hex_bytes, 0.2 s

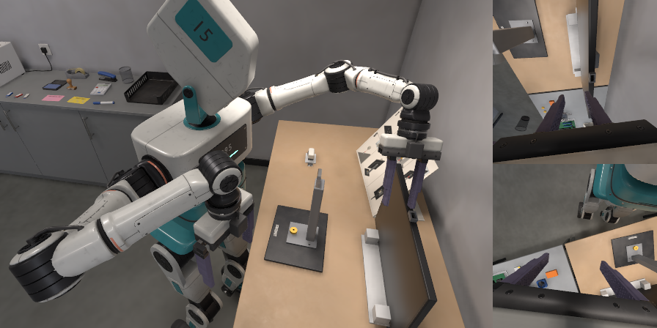R -54 623 410, 0 100 0, 59 0 80, 128. L 370 597 549, -8 90 -42, 99 1 -16, 50. Base. Camera 965, -2 65 76, 100 2 0

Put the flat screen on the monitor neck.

8008008008008008000007E299A75D81C81183E9B5800800800
